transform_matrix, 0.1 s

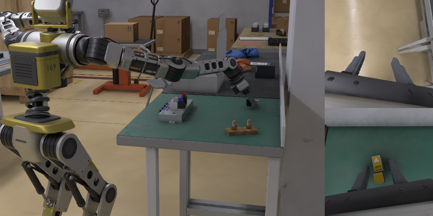R 575 -647 824, 31 -46 -83, -83 -55 0, 46. L 408 200 1006, 50 0 -87, 0 -100 0, 64. Base. Camera -1259 -1303 1340, 82 50 -27, 52 -85 -1
right matrix: 0.458 -0.832 0.312 0.575 -0.691 -0.554 -0.464 -0.647 0.559 -0.003 -0.829 0.824; gripper: 0.046
left matrix: 0.865 -0.001 0.501 0.408 0.000 -1.000 -0.001 0.200 0.501 0.001 -0.865 1.006; gripper: 0.064
base: 0.000 0.000 0.000

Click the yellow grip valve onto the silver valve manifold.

right matrix: 0.457 -0.832 0.314 0.576 -0.691 -0.555 -0.464 -0.646 0.560 -0.005 -0.828 0.824; gripper: 0.006
